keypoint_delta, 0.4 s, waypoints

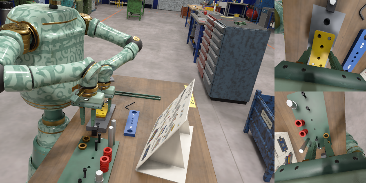R -146 499 780, -1 100 -1, -99 -1 11, 27. L -126 602 1079, 0 100 0, 99 0 -10, 56. Base. Camera 663, 4 42 91, 100 -9 0

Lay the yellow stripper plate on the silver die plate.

R500500500 L501500501513501497485501498 B500500500
